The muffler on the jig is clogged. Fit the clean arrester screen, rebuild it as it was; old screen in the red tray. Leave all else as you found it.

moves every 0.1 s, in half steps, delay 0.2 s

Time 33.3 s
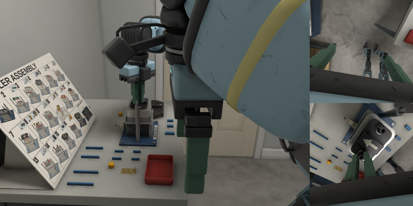C524 R487587447500600500562500579012e535542507 L510552322499600500501500600110e549532263

R500502500500388500500
R500502500500388500500
R500502500502388500500e500500500
R500502500502388500500
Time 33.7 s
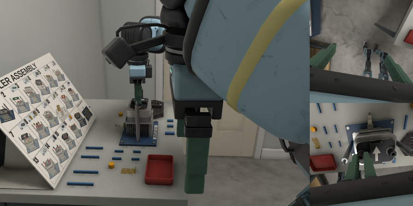C524 R487587447500600500483500599012e535543507 L511552322499600500501500600110e549532263

R500502500500388500500
R500502500500388500500e500500500
R500502500500388502500
R500502500500388502500
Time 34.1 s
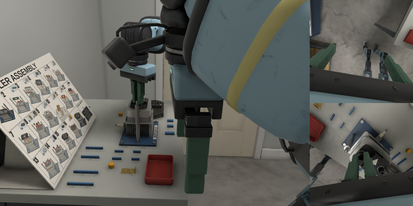C524 R487587447500600500416500554012e535543507 L511552322499600500501500600110e549533263

R500502500502388502500
R500502500502388500500e500500500
R500502500502388500500
R500502500502388500500
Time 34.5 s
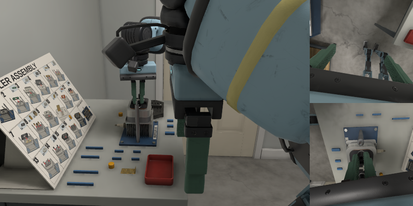C524 R487587447500600500403500475012e535544507 L511552322499600500501500600110e549532263

R500502500502388500500
R500502500500390500500e500500500
R500502500500388500500
R500502500500388502500
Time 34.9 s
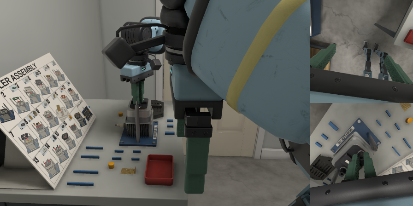C524 R487587447500600500453500412012e535545507 L511552322499600500501500600110e549533263

R500502500500390502500e500500500
R500502500500398500500
R500502500502408500500
R500502500502432500500
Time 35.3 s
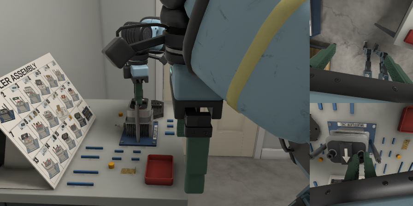C524 R487587447500600500532500405012e535545507 L511552322499600500501500600110e549532263

R500502500500460500515
R500502500500482500508
hold
hold
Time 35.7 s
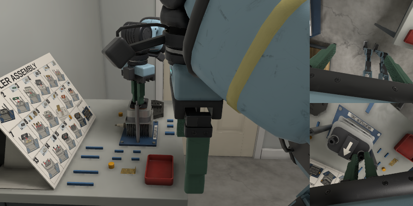C524 R487587447500600500569500427021e535545507 L511552322499600500501500600110e549532263

R500500500
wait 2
R500500500500548500500
R500500500500594500500e502494502
R500500500498612500500
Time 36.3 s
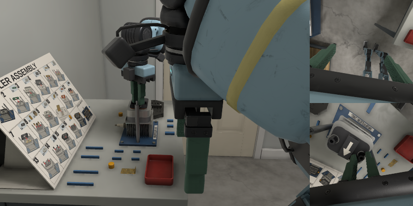C524 R487588447500600500566500425020e535545507 L511552322499600500501500600110e549532263

R500498500498614500500
R500502500500616500500e500496500
R500500500500616500500
R500500500500616500500
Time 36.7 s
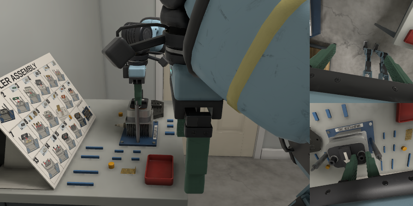C524 R487588447500600500490500401020e535545507 L511552322499600500501500600110e549532263

R500500500498614498500e500496500
R500500500498616498500
R500500500500616500500
R500500500500616500500e500496500
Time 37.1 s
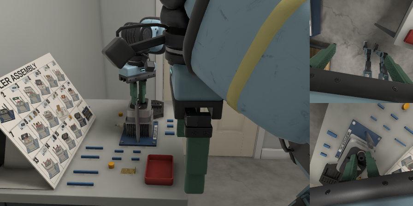C524 R487588447500600500418500442020e535544507 L511552322499600500501500600110e549532263

R500500500500616500500
R500498500500614500500
R500500500498614500500e502496502
R500500500498616500500
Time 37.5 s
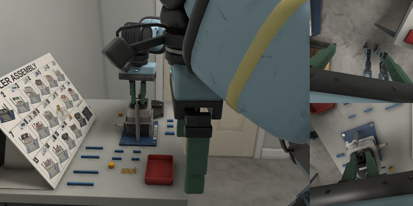C524 R487587447500600500403500524020e535544507 L511552322499600500501500600110e548533263

R500500500498616498500
R500502500498616498500e500496500
R500500500500614500500
R500498500500616500500
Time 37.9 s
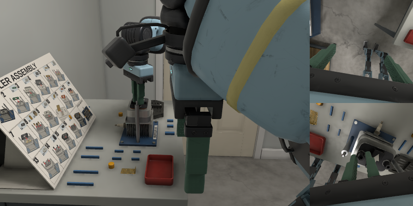C524 R487588447500600500455500589020e535543507 L511552322499600500501500600110e549533263

R500500500498616500500e502494502
R500502500498614500500
R500500500500614500500
R500500500500616500500
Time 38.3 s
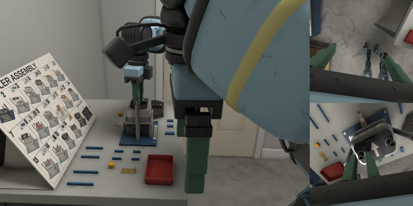C524 R487588447500600500537500593020e535542507 L511552322499600500501500600110e548533263

R500500500498616500500e502494502
R500500500498612500480
R500498500500576500500
R500500500500532500500
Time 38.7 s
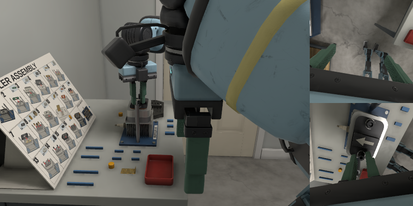C524 R487588447500600500594500533020e535542507 L510552322499600500501500600110e548533263

hold
hold
hold
R500500500500452500500
R500500500500404500500e500500500
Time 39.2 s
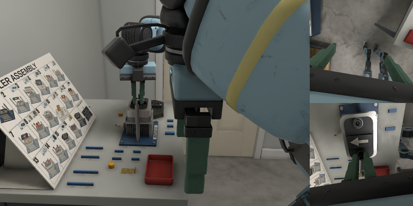C524 R487587447500600500600500509012e535541507 L511552322499600500501500600110e548533263

R500500500500386500500
R500500500502386500500
R500500500502384500500e500502500
R500500500502384500500
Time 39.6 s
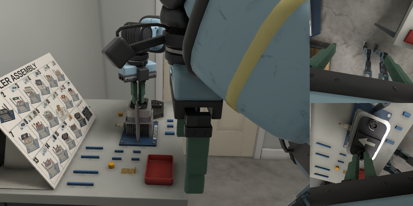C524 R487587447500600500580500560012e535542507 L511552322499600500501500600110e548533263

R500500500502384500500
R500500500502386500500e500502500
R500500500502384500500
R500500500502384500500
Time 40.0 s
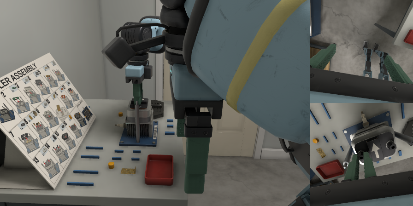C524 R487587447500600500507500600012e535543507 L511552322499600500501500600110e549533263

R500502500500384500500e500502500
R500502500500384502500
R500502500502384502500
R500502500502384500500
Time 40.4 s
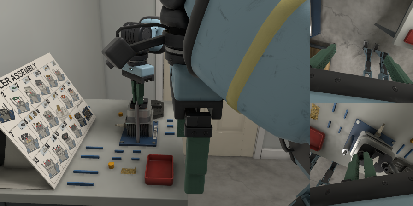C524 R487587447500600500429500571012e535543507 L511552322499600500501500600110e549532263

R500502500502384500500e500500500
R500502500500386500500
R500502502500384500500
R500502502500384500500e500500500
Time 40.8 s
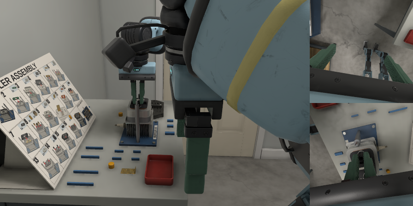C524 R487587447500600500400500493012e535544507 L511552322499600500501500600110e549532263

R500502500502386502500
R500502500502386502500
R500502500500384500500
R500502500500384500500e498500498
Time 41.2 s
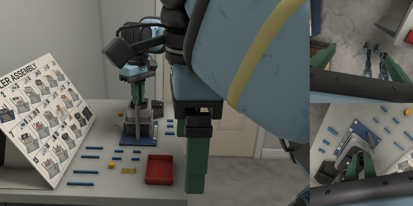C524 R487587447500600500440500420012e535544507 L511552322499600500501500600110e549532263

R500502500500386500500
R500502500502394500500
R500502500502404502500
R500502500500430500500
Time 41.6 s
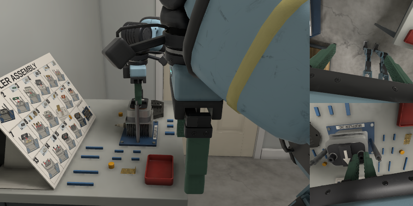C524 R487587447500600500520500402012e535545507 L511552322499600500501500600110e549533263

R500502500500458500514e502496502
R500502500500480500508
hold
hold
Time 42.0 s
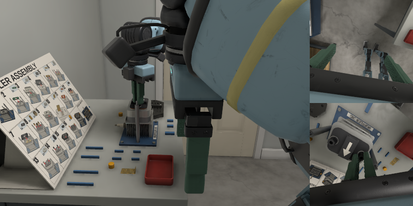C524 R487587447500600500567500426012e535545507 L511552322499600500501500600110e549532263

hold
hold
R500500500500546500500
R500500500500594500500
R500500500500614500500e500496500
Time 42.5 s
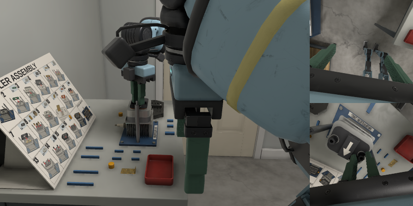C524 R487588447500600500569500428020e535545507 L511552322499600500501500600110e549532263

R500500500498616500500
R500500500498616500500
R500500500500616500500e500496500
R500500500500616500500
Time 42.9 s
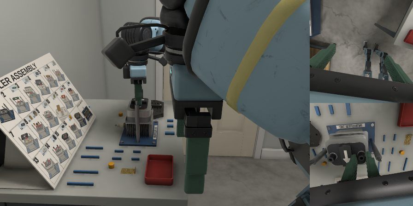C524 R487587447500600500500500400020e535545507 L510552322499600500501500600110e549532263

R500500500500616500500
R500500500498616500500e500496500
R500500500498614500500
R500500500498614498500
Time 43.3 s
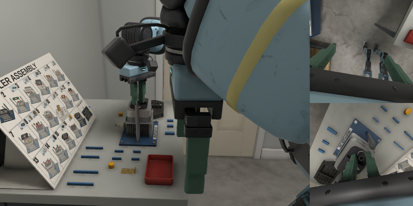C524 R487588447500600500424500435020e535545507 L511552322499600500501500600110e549533263

R500500500500614498500e498494496
R500500500500616500500
R500498500500616500500
R500502500498616498500e500494500
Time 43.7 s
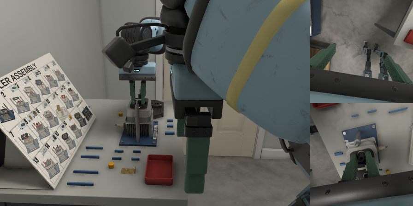C524 R487588447500600500401500513020e535544507 L511552322499600500501500600110e549532263

R500500500498614500500
R500500500500616500500
R500500500500616500500
R500500500498616500500e500496500
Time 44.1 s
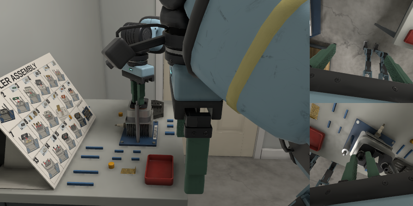C524 R487588447500600500445500584020e535543507 L510552322499600500501500600110e549533263

R500500500498614500500
R500500500498616500500
R500500500500616500500e502494502
R500500500500616500500
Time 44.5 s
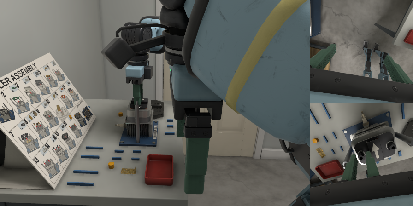C524 R487588447500600500527500596020e535542507 L510552322499600500501500600110e548533263

R500498500498614500500
R500500500498612500480e502496502
R500500500500576500500
R500500500500532500500
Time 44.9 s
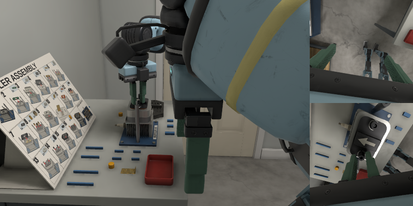C524 R487587447500600500590500543020e535542507 L511552322499600500501500600110e548533263

hold
hold
hold
R500500500500452500500
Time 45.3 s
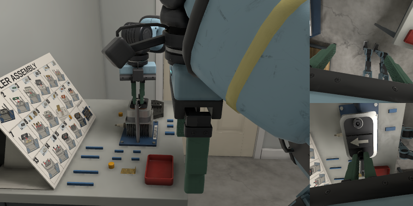C524 R487588447500600500600500509012e535541507 L510552322499600500501500600110e548533263

R500500500500406500500
R500500500500388500500e500500500
R500500500502386500500
R500500500502384500500
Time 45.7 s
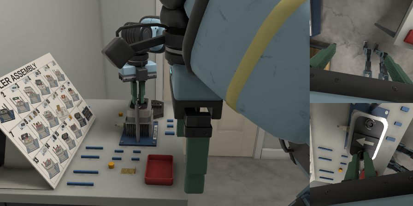C524 R487588447500600500586500551012e535542507 L510552322499600500501500600110e548533263

R500500500502384500500
R500500500502384500500e500500500
R502500500502384500500
R502500500502384500500
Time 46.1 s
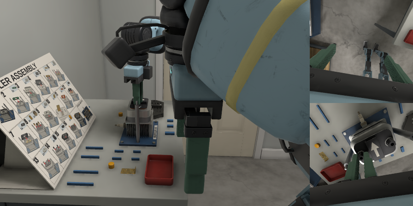C524 R487587447500600500518500598012e535543507 L510552322499600500501500600110e548533263

R502500500502384500500e500502500
R500500500502386500500
R500500500502384500500
R500500502502384500500e500500500
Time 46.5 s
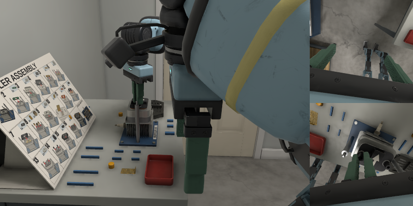C524 R487587447500600500437500578012e535543507 L510552322499600500501500600110e548533263

R500500502502384500500
R500500502502384502500
R500500502500384502500e500502500
R500500502500384500500
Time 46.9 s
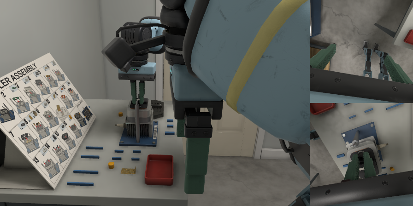C524 R487587447500600500400500504012e535544507 L511552322499600500501500600110e549533263

R500502502502386502500
R500502502502386502500e500500500
R500502502502384500500
R500502502500384500500
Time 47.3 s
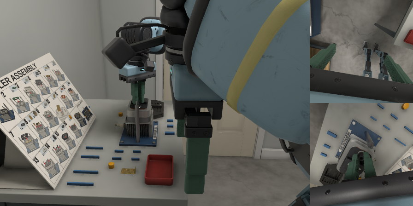C524 R487587447500600500432500427012e535545507 L511552322499600500501500600110e549533263

R500502500500386500500e500500500
R500502500502386500500
R500502500502394500500
R500502500500406500500
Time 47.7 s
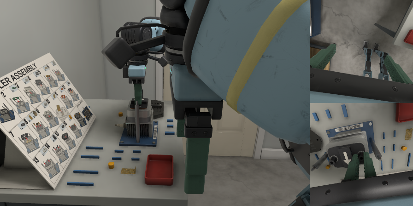C524 R487587447500600500510500401012e535545507 L511552322499600500501500600110e549533263

R500502500500430500500
R500502500500456500514
R500502500500480500508
hold
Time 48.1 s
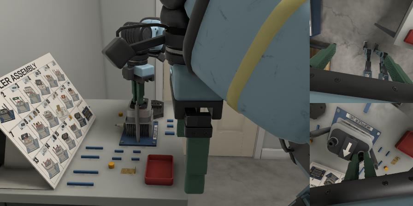C524 R487587447500600500565500424012e535546507 L511552322499600500501500600110e549533263

hold
hold
hold
hold
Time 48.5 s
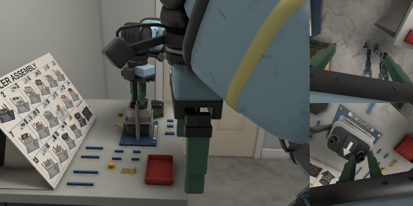C524 R487588447500600500569500428022e535546507 L511552322499600500501500600110e549533263

hold
R500500500500546500500e502492502
R500500500500594500500
R500498500500614500500
R500500500500614500500e500496500
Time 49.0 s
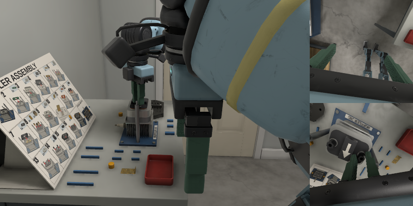C524 R487588447500600500551500414020e535545507 L510552322499600500501500600110e549532263

R498500500500616500500
R500500500498616500500
R500502500498614500500e500494500
R500500500500614500500
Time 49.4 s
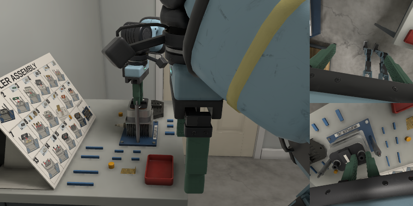C524 R487587447500600500468500405020e535544507 L511552322499600500501500600110e549532263

R500498500500616500500
R500500500500616500500
R500500500500616500500e500496500
R500500500498616500500
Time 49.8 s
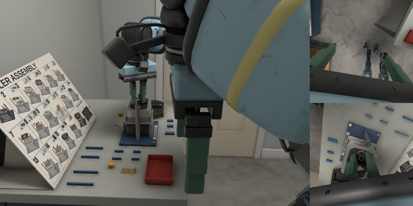C524 R487587447500600500408500461020e535544507 L511552322499600500501500600110e549533263

R500500500498614500500
R500500500498614498500e502494502
R500500500500616498500
R500500500500616500500
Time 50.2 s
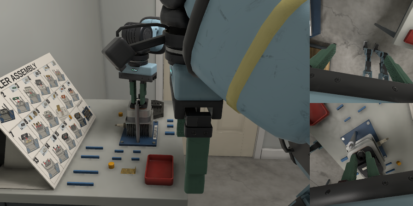C524 R487588447500600500410500544020e535544507 L511552322499600500501500600110e548533263

R500500498498614500500
R500500500498616500500e502494502
R500500500500616498500
R500500500500614500500
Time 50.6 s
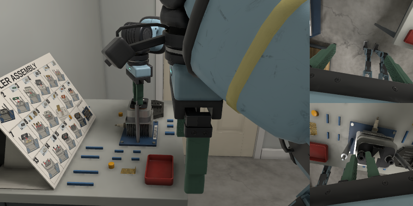C524 R487587447500600500474500597020e535543507 L510552322499600500501500600110e548533263

R500500500498614500500e502496502
R500500500498616500500
R500500500500616500500
R500500500500616500500e500494500
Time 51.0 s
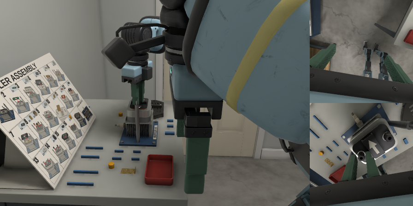C524 R487587447500600500556500583020e535542507 L510552322499600500501500600110e549533263

R500500500498612500480
R500500500498578500500
R500500500500532500500
hold
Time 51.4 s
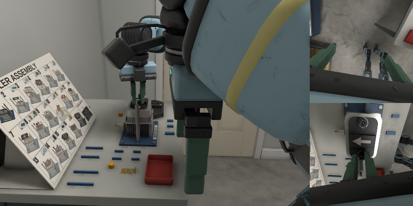C524 R487588447500600500599500516013e535541507 L510552322499600500501500600110e548533263

hold
hold
R500500500500452500500
R500500500500404500500e500500500
R500500500500386500500
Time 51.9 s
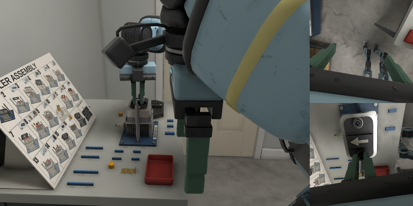C524 R487588447500600500600500509012e535541507 L511552322499600500501500600110e548533263

R500500500502386500500
R500500500502386500500e500502500
R500500500500386500500
R500500500500384500500
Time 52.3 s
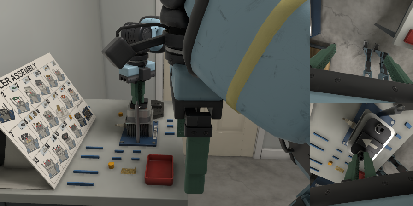C524 R487588447500600500565500576012e535542507 L511552322499600500501500600110e548533263

R500500500502384502500e500502500
R500500500502384502500
R500500500502384500500
R500500500502384500500e500500500
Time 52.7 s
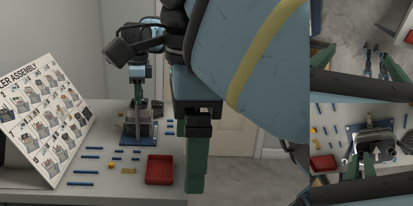C524 R487587447500600500486500599012e535543507 L510552322499600500501500600110e549533263

R500500500502384500500
R500500500502384500500
R500500500502386502500
R500500500500384502500e500498500
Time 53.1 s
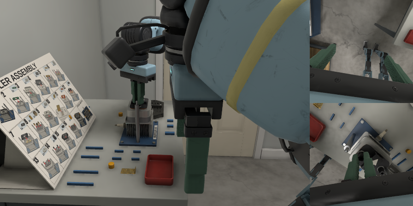C524 R487587447500600500416500554012e535543507 L511552322499600500501500600110e549532263

R500500500500384500500
R500500500502384500500
R500502500502384502500
R500502500500384502500e500500500
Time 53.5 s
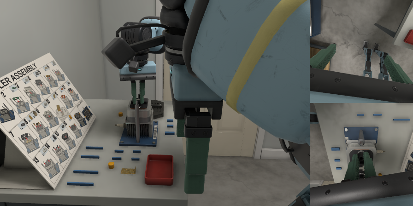C524 R487587447500600500404500472012e535544507 L511552322499600500501500600110e549533263

R500502500500384500500
R500502500500384500500
R500502500500386500500e500500500
R500502500500386502500
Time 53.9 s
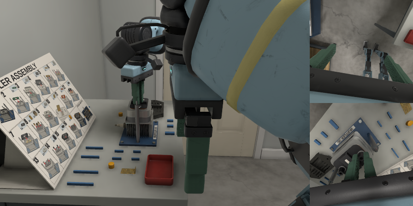C524 R487587447500600500459500409012e535544507 L511552322499600500501500600110e549533263

R500502500500394502500
R500502500502406500500
R500502500502430500500
R500502500500458500514
